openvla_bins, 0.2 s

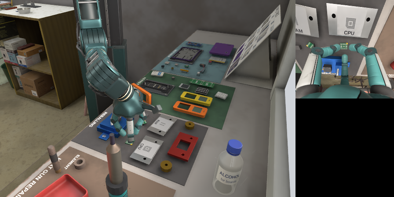R -58 114 721, 0 85 53, -78 33 -53, 27, tips 0 -22 152, 19 11 152, -19 11 152. Base. Camera 518, 0 -85 -53

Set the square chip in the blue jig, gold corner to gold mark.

128 129 129 128 128 128 48 128 128 128 128 128 128 128 128 128 128 128 128
